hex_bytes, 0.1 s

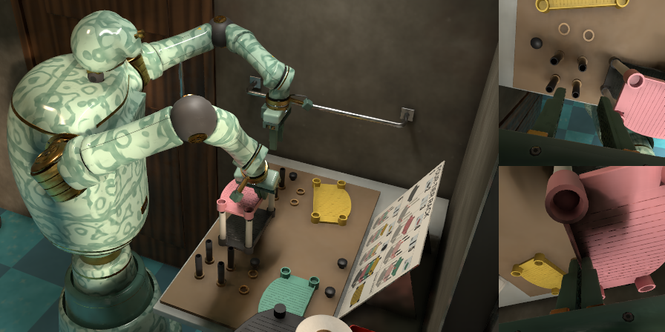R 51 952 1186, 18 90 41, -91 0 41, 2. L 93 889 1356, 1 100 -1, -39 0 -92, 40. Base. Camera 1114, 1 59 81, 100 -2 0

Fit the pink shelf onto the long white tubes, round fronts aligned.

80F803826800800800FFF800800800800800800A3B800800800
